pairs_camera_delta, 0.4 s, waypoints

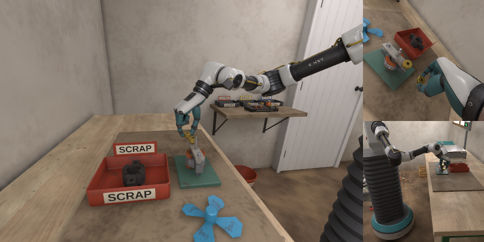R 19 40 560, -2 95 32, -90 12 -43, 10, tips 15 29 124, 16 64 125, 7 43 66, -10 40 58, -21 40 53. Base. Camera 307, 2 -95 -31

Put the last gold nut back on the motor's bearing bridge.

position x=+8 y=-24 z=-50 rotation rx=+0.2 ry=-16.6 rz=-5.5 grip=-10 thumb thumb_x=+1 thumb_y=+12 thumb_z=-3 index index_x=+1 index_y=-12 index_z=-4 middle middle_x=+0 middle_y=+1 middle_z=-3 ring ring_x=+0 ring_y=+1 ring_z=-2 little little_x=+0 little_y=+1 little_z=-1 | base forward=+0 left=+0 turn_left=+0.0
